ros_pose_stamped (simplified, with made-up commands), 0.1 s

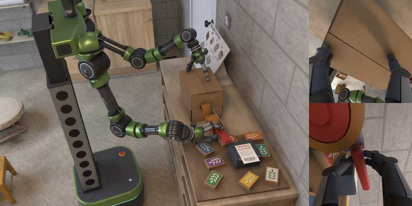R 599 -562 117, 99 -10 4, -4 2 100, 16, tips 0 -19 145, 12 13 145, -12 16 146. L 651 -179 209, 1 0 -100, 38 -92 0, 126, tips 0 75 145, 12 -76 146, -12 -75 146. Base. Camera 25 -1567 1193, 19 77 -61, 95 -30 -8
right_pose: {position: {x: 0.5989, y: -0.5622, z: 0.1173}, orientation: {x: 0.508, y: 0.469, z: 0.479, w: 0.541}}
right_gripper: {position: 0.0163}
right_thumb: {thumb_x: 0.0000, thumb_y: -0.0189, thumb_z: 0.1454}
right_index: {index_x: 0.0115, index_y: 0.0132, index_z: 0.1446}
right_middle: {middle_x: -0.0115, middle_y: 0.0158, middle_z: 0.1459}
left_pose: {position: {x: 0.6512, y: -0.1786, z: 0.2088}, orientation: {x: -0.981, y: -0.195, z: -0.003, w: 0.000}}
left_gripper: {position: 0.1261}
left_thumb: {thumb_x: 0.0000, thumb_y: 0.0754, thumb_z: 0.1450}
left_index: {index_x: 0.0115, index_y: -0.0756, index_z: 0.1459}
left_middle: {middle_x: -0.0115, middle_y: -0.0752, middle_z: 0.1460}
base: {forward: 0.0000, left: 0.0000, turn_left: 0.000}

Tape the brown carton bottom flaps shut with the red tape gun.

right_pose: {position: {x: 0.6000, y: -0.5566, z: 0.1328}, orientation: {x: 0.510, y: 0.469, z: 0.482, w: 0.537}}
right_gripper: {position: 0.0012}
right_thumb: {thumb_x: 0.0000, thumb_y: 0.0023, thumb_z: 0.1363}
right_index: {index_x: 0.0115, index_y: 0.0012, index_z: 0.1396}
right_middle: {middle_x: -0.0115, middle_y: -0.0007, middle_z: 0.1391}
left_pose: {position: {x: 0.6505, y: -0.1785, z: 0.2039}, orientation: {x: -0.981, y: -0.194, z: 0.000, w: 0.001}}
left_thumb: {thumb_x: 0.0000, thumb_y: 0.0742, thumb_z: 0.1452}
left_index: {index_x: 0.0115, index_y: -0.0716, index_z: 0.1479}
left_middle: {middle_x: -0.0115, middle_y: -0.0739, middle_z: 0.1465}
